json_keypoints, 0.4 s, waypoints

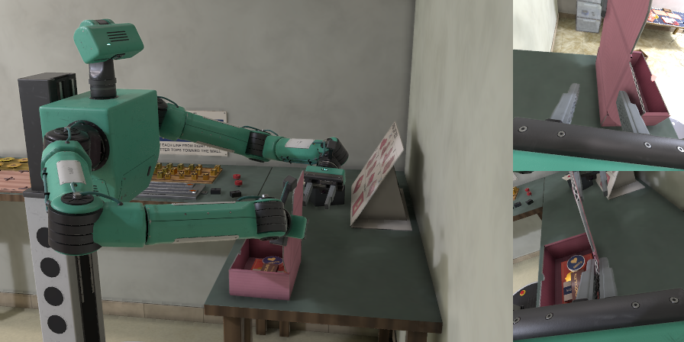R 627 -219 184, 8 89 -46, 99 -11 -4, 4. L 656 14 170, -12 -88 -45, -99 13 2, 52. Base. Camera 843 -1487 714, -22 93 -29, 97 23 -1
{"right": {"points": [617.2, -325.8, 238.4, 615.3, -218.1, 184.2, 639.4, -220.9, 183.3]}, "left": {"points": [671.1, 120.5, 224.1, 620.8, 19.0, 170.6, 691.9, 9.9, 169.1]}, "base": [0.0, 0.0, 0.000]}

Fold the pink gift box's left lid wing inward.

{"right": {"points": [616.3, -324.4, 238.2, 618.3, -216.8, 184.3, 638.3, -219.5, 183.5]}, "left": {"points": [657.2, 80.1, 223.9, 610.7, -22.0, 170.8, 673.9, -30.4, 169.8]}, "base": [-0.2, -0.2, 0.000]}
